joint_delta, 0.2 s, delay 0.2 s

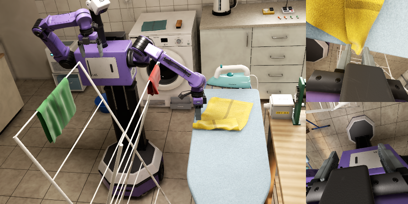R joints 157 13 81 88 18 -124 119, 283 30 1279, 0 0 -100, 0 -100 0, 94. L joints 133 10 -59 97 72 -65 30, 396 603 949, 16 0 -99, 98 14 16, 28. Torso joints 726. Camera 1804 747 2028, -80 -22 -56, -18 98 -12

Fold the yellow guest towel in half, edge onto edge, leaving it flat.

R501499500500501500501500 L469471533517481524471501
